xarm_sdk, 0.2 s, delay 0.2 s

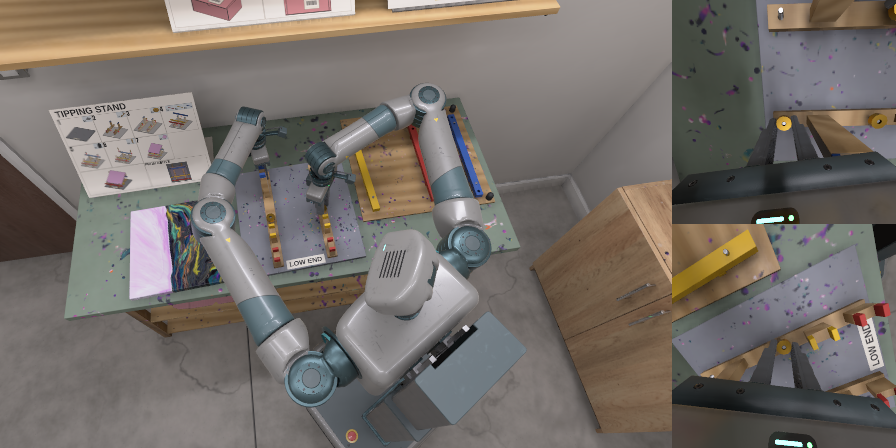R 495 -125 53, 0 0 -100, -48 88 0, 27. L 724 -52 52, 0 0 -100, -94 35 0, 26. Base. Camera -43 283 1228, 35 -30 -89, -63 -77 1
right.set_servo_cartesian([494.8, -125.0, 53.3, 179.8, -0.1, -151.3])
right.set_gripper_position(176)
left.set_servo_cartesian([724.1, -52.4, 52.4, -179.9, -0.1, -110.6])
left.set_gripper_position(176)
base.move(0.0, 0.0, 0.0)

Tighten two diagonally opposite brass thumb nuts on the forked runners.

right.set_servo_cartesian([494.8, -124.8, 53.4, 179.7, -0.2, -211.0])
right.set_gripper_position(0)
left.set_servo_cartesian([723.4, -52.4, 52.3, -179.9, -0.1, -170.2])
left.set_gripper_position(0)
